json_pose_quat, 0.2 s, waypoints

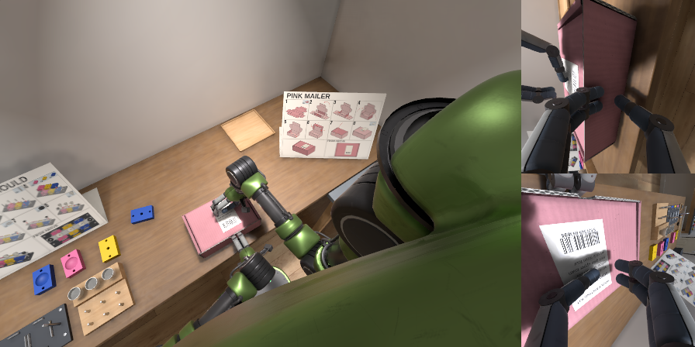R 415 -60 108, 4 69 -72, 2 72 69, 21, tips 0 -20 145, 12 18 147, -12 18 147. L 296 -67 56, 82 -1 -57, -57 0 -82, 15, tips 0 18 146, 12 -14 146, -12 -14 146. Base. Camera 87 -35 902, 42 -26 -87, -52 -85 0
{"right": {"position": [0.415, -0.060, 0.108], "rotation": [0.015, 0.019, 0.928, 0.373], "gripper": 0.021, "thumb": [0.000, -0.020, 0.145], "index": [0.012, 0.018, 0.147], "middle": [-0.012, 0.018, 0.147]}, "left": {"position": [0.296, -0.067, 0.056], "rotation": [0.325, -0.624, 0.629, -0.329], "gripper": 0.015, "thumb": [0.000, 0.018, 0.146], "index": [0.012, -0.014, 0.146], "middle": [-0.012, -0.014, 0.146]}, "base": [0.000, 0.000, 0.000]}

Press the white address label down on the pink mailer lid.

{"right": {"position": [0.370, -0.059, 0.100], "rotation": [0.008, 0.027, 0.927, 0.375], "gripper": 0.038, "thumb": [0.000, -0.038, 0.149], "index": [0.012, 0.019, 0.147]}, "left": {"position": [0.297, -0.067, 0.055], "rotation": [0.325, -0.625, 0.630, -0.328], "gripper": 0.017, "index": [0.012, -0.018, 0.147], "middle": [-0.012, -0.017, 0.148]}, "base": [0.000, -0.001, 0.000]}
